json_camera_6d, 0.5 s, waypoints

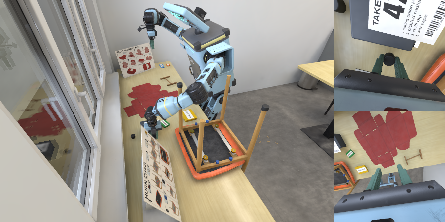R -114 -515 1423, 7 78 62, -24 -60 77, 44. L -85 179 1222, 6 79 61, 97 -19 15, 29. Base. Camera 945, -6 -78 -62
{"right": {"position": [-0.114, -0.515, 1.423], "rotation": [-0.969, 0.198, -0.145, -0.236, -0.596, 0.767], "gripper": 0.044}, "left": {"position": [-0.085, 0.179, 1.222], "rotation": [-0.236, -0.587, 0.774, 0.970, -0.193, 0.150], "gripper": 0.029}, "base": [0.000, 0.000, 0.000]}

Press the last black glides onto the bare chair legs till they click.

{"right": {"position": [-0.114, -0.514, 1.423], "rotation": [-0.969, 0.198, -0.145, -0.236, -0.596, 0.767], "gripper": 0.044}, "left": {"position": [-0.097, 0.019, 1.101], "rotation": [-0.270, -0.584, 0.765, 0.961, -0.218, 0.173], "gripper": 0.000}, "base": [0.000, 0.000, 0.000]}
